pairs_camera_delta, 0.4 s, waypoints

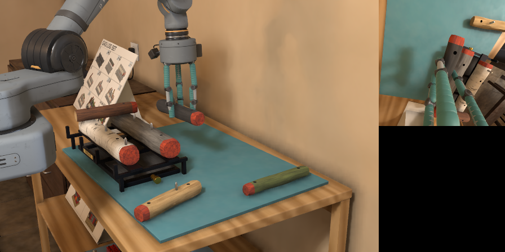R -21 -43 1360, 6 97 24, 10 24 -97, 51. Base. Camera 562, -2 -95 -32

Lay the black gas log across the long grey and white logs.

position x=-66 y=-17 z=+4 rotation rx=+1.3 ry=+32.7 rz=+11.5 grip=-9 | base forward=+0 left=+0 turn_left=+0.0
